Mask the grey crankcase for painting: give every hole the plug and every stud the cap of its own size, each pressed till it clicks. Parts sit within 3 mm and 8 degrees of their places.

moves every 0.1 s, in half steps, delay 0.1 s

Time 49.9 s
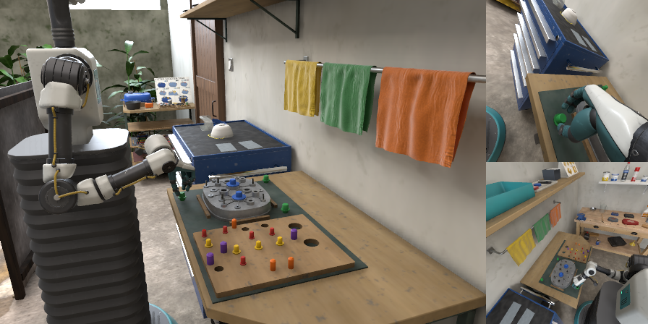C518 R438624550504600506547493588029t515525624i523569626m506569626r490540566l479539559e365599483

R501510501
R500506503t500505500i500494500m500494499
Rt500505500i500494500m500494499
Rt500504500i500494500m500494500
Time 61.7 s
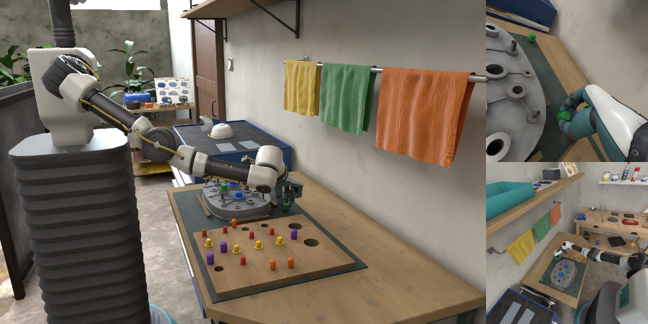C518 R528627521504600505562493578014t514532624i524560625m506562625r490541561l479540556e437566494

Ri499496499r499500497l500500498
R499490501
R499480501
R493464504t502507498r500501498l500501498
R486450509
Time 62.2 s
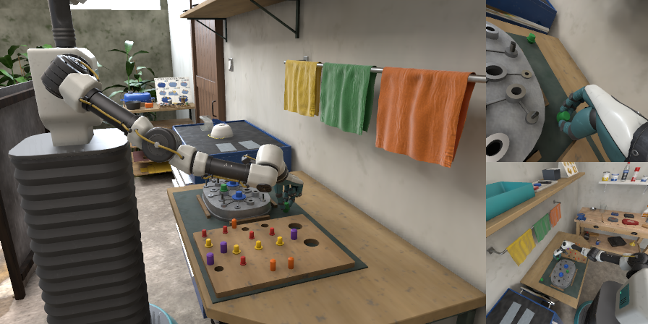C518 R528626521504600505562493578014t514532624i524560626m506562625r490541558l479540553e437566494

R470442518
R453440533
R435448545500500500500t501508498r500502500l500501500
R424454554t501509497i499495498
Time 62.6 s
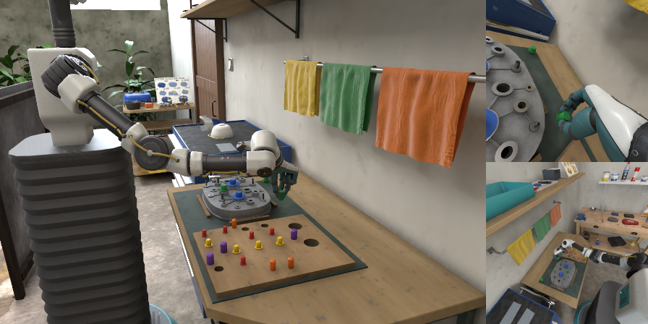C518 R523615525504600505562493578014t515532624i524560626m506562625r490541557l478541552e431572490

R420464555t501510497i499494498m500495498r500501499l500501499
R421474557t501511497
R428484553
R441492543
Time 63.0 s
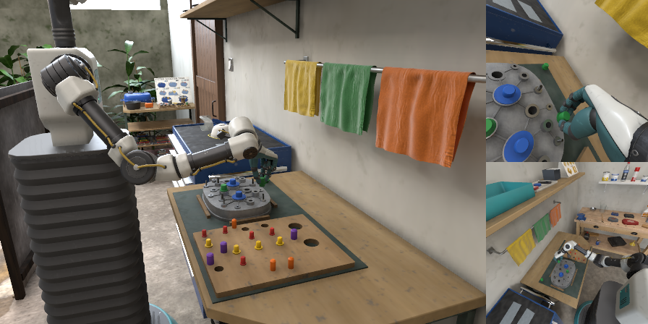C518 R507608536505600505562493578014t515532624i524560625m506562625r490543556l478542551e421582489

R455496531
R469500523t501509498i499495499m500496499
R480500514t501507499i499496499m500497499
R490502507
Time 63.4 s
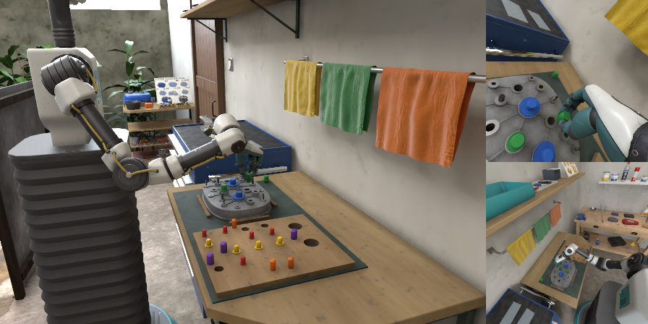C518 R497608542504600505562493578014t515532624i524560625m506562625r490543556l478542551e415587491

R497502503t501507498
R499502501
hold
hold
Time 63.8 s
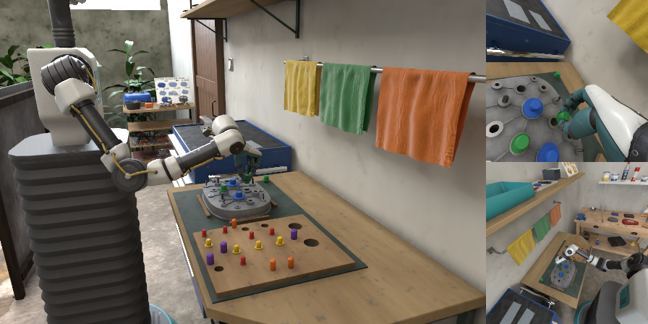C518 R496609543504600505562493578014t515532624i524560626m506562625r490543556l478542551e414588491

hold
R497510500
R496522501
R496526501
R496520501
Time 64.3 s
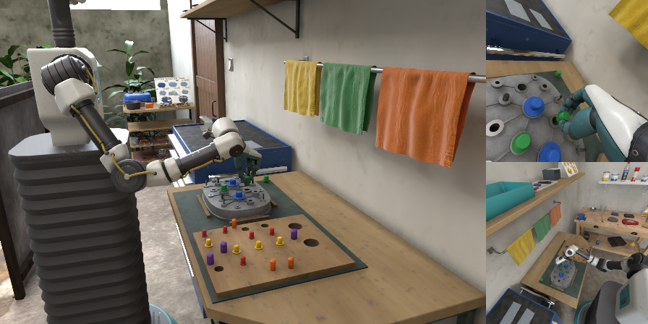C518 R496612543504600505562493578014t515532624i524560626m506562625r490543556l478542551e413589491

R499516501
R499512501
R499508501
R497506503
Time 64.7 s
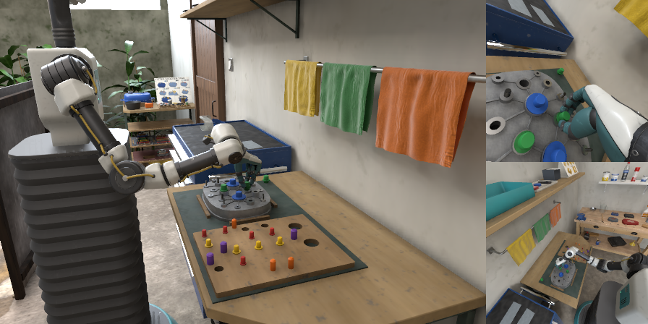C518 R496616543504600505562493578014t515532624i524560626m506562625r490543556l478542551e412589491

hold
hold
hold
R497504500t502511497i499495498m500495498
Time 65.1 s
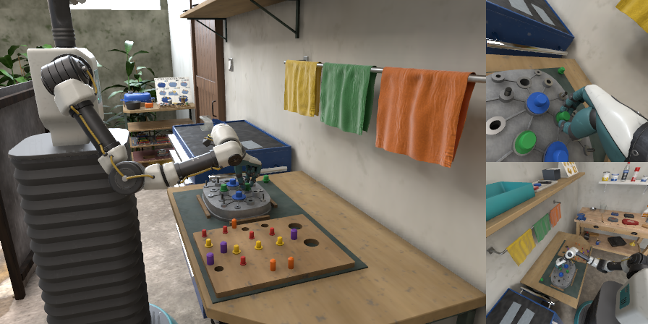C518 R496617543504600505562493578014t515532624i524560626m506562625r490543556l478542551e412589492

R497512500i499494498
R496518499t502512497m499494498
R496526499t502514496i498493498m499494498
R496532499t502515496i498492498m499493498
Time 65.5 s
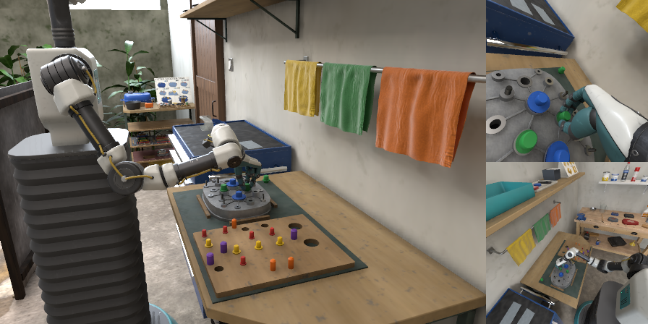C518 R496618543505600506562492578013t515532624i524559625m506561625r490543556l478542551e411590492

R497536497t502517494i498492497m500492497
R497536497
Rt502517495
Rm500492498
hold
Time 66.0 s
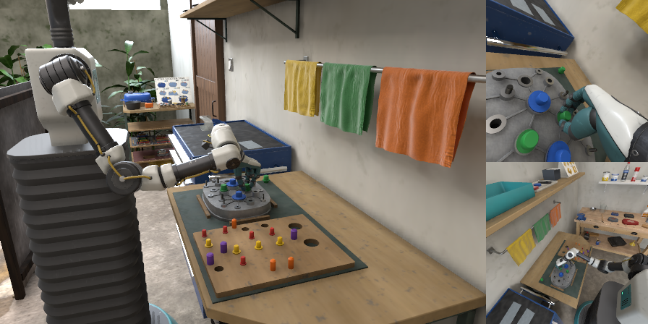C518 R496618543506600506562491578012t515533624i524559625m506561624r490543556l478542551e411590492

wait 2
R499520499t502514496i498492498m500493499
R500506500t501511497i499494498m500495499
R500496500t501508498i499495499m500496499
R500488500t501507499i499496499m500497500
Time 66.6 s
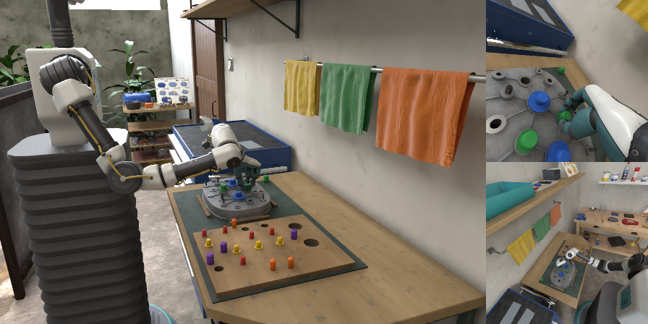C518 R496618543505600506562492578013t515533624i524560625m506561625r490543556l478542551e411590492

R499486501t500506499i499497499m500497499r500500501l501500501
R499486501t500505499m500497499r500500502l501499502
Rt500505499m500498499r500499503
Rt500504499i499497499l500499502
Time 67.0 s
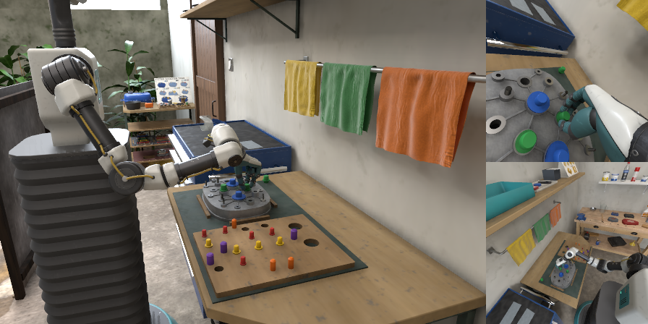C518 R496617543504600505562494578014t515532625i524560626m506562625r490542557l479541552e411589491

Rr500499502l500499502
Rr500500502
Rt500503499i500498499m500499499
R499492501t500501500i500499500m500499500r500500499
R499490501t500499500i500501500m500501500l500501499
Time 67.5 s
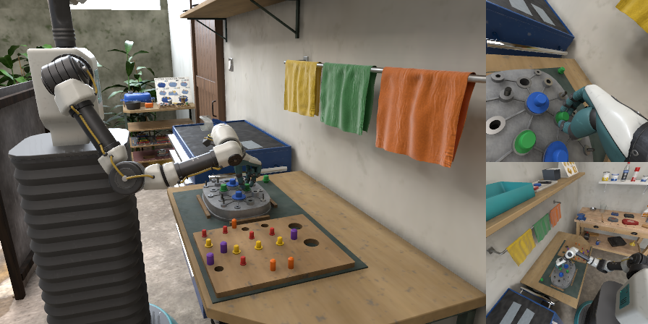C518 R496617543504600505562493578015t515531625i524561626m506562625r490542560l478540554e411589491

R499482501t500497500i500503500m500503500
R499474507500498500500t500495500i500505500m500506500
R509470531t500494500i500508500m500506500r500500502l501499502
R521472558500496500500i500506500r500498503l501498503
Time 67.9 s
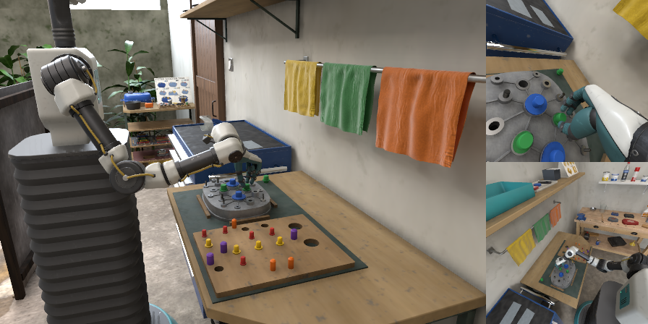C518 R496614543504600505562493578021t515528625i524563626m506565625r490541559l478541553e413589491

R533482583500496500500t500498500r500497504l500499502
R540492599500496500500r500498503l500500502
R541504606500496500500l500500502
R541510606499496499500r500500502
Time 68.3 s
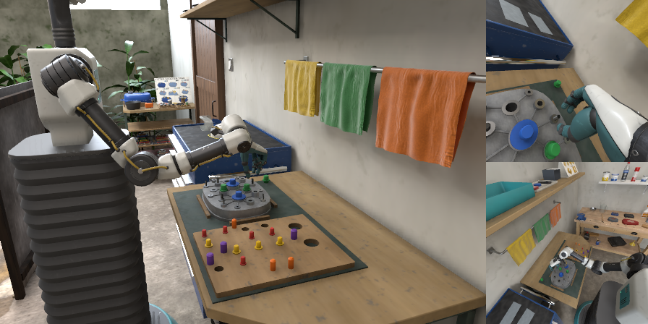C518 R503610559504600506560493580030t515524625i524569626m506569625r491539562l478539556e420586506

R540514602500496497500l500500502
R538516595500496497500i500499500r500501501l500500502
R531518579501496499500r500501501
R526516565501496499500
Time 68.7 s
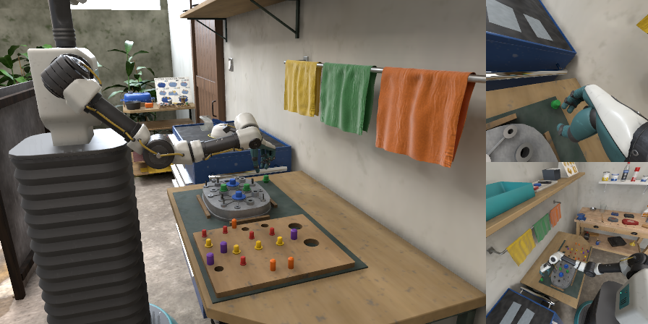C518 R512614580504600505557493582030t515524625i524569626m506569625r491539564l478539558e428577523

R517514542r500501501
R510508527
R501506513
R499504504
